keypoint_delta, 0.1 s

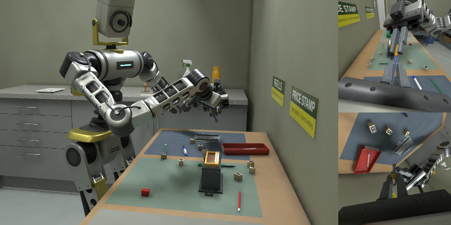R 167 227 1198, 34 61 72, -73 -31 61, 11. L 182 250 1240, -21 27 -94, -94 20 27, 11. Base. Camera 1262, 0 20 98, 100 0 0

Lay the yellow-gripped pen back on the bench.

R500500500509505491487495509 L501500500512498497490502503
